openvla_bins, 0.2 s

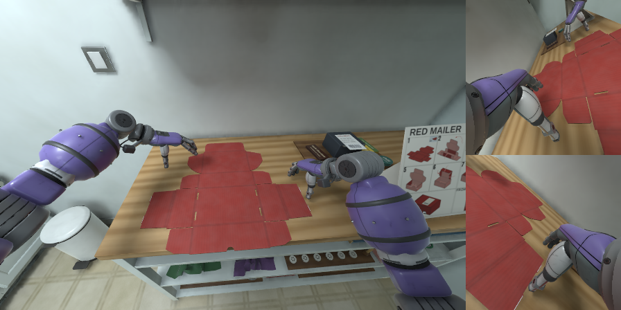R 242 105 566, -3 73 68, -32 -65 69, 89, tips 15 -5 125, 21 99 125, 4 98 125, -12 99 122. L -200 14 599, 15 70 70, -86 43 -25, 96, tips 15 12 123, 21 -106 124, 4 -106 125, -13 -107 122. Base. Head -4 40. Camera 488, 0 -77 -64

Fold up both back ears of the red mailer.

116 121 135 130 105 112 235 128 128 128 128 128 128 128 128 128 128 128 128 128 128 128 128 128 128 255 128 128 128 128 128 128 128 128 128 128 128 128 128 128 128 128 128
